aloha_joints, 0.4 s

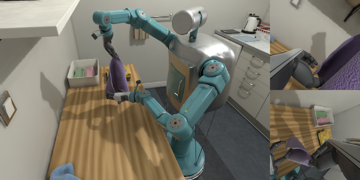R joints 134 3 -120 51 131 -116 103, 497 -95 388, -48 33 -82, 21 -86 -47, 0, tips 18 41 123, 22 51 126, 4 44 123. L joints 61 30 -84 110 157 48 -14, 534 -49 179, 34 -92 -21, -94 -35 0, 44, tips 15 -17 124, 21 -77 125, 4 -77 126. Torso joints 277. Base. Camera 604 815 772, -20 -80 -56, -97 24 0
[1.068, 0.516, -1.473, 1.926, 2.736, 0.837, -0.249, 0.46, 0.015, -0.017, 0.124, 0.021, -0.077, 0.125, 0.004, -0.077, 0.126, 2.344, 0.061, -2.091, 0.888, 2.290, -2.016, 1.795, 0.00, 0.018, 0.041, 0.123, 0.022, 0.051, 0.126, 0.004, 0.044, 0.123, 0.277, 0.000, 0.000, 0.000]

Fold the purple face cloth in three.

[1.059, 0.461, -1.470, 1.891, 2.728, 0.878, -0.255, 0.46, 0.015, -0.017, 0.124, 0.021, -0.076, 0.125, 0.004, -0.077, 0.126, 2.344, 0.060, -2.091, 0.886, 2.290, -2.018, 1.795, 0.00, 0.021, 0.078, 0.102, 0.017, 0.021, 0.108, 0.006, 0.035, 0.117, 0.277, 0.000, 0.000, 0.000]
